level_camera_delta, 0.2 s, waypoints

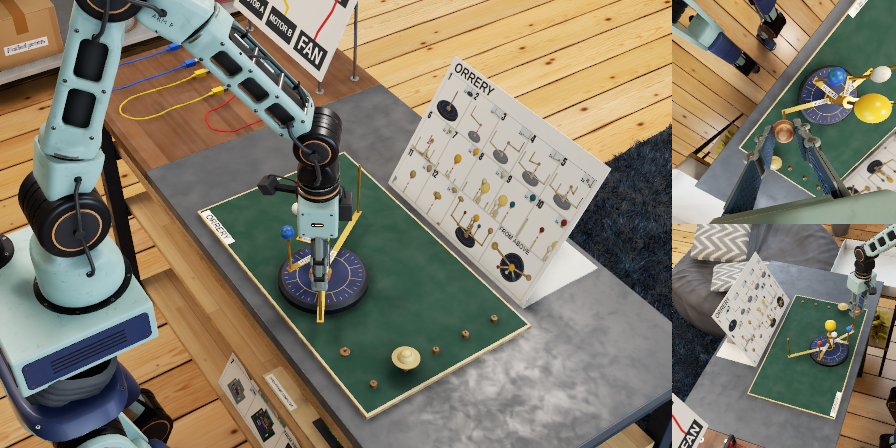R -20 1063 1044, 0 100 5, 4 -5 100, 32. Base. Camera 1242, 0 68 74, 100 -1 0

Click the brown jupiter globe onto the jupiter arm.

R500503499500500500469 B500500500
